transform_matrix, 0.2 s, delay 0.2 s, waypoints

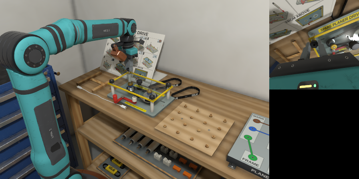R 623 -47 115, 0 0 -100, -39 -92 0, 26. Camera -297 -589 612, 75 42 -51, 46 -89 -5
matrix: 0.922 -0.388 -0.003 0.623 -0.388 -0.922 -0.002 -0.047 -0.002 0.003 -1.000 0.115; gripper: 0.026

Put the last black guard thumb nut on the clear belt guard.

matrix: 0.922 -0.387 -0.003 0.623 -0.387 -0.922 -0.002 -0.047 -0.002 0.003 -1.000 0.111; gripper: 0.000
